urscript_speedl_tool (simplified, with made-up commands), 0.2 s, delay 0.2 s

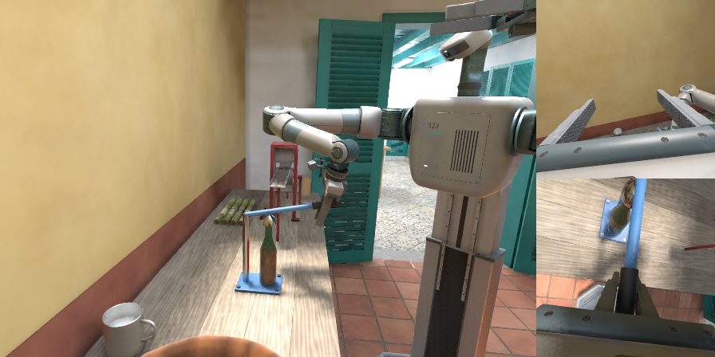R 181 381 1025, -21 95 24, 7 -23 97, 27. L 360 -172 713, -96 8 26, 26 -1 96, 128. Camera 640, 0 23 97, 100 -2 0

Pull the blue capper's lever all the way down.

right: speedl(in_tool([-0.015, -0.009, 0.033, 0.00, 0.00, 0.00]), a=5)
right: rq_move(208)
left: speedl(in_tool([0.000, 0.000, 0.000, 0.00, 0.00, 0.00]), a=5)
left: rq_move(0)
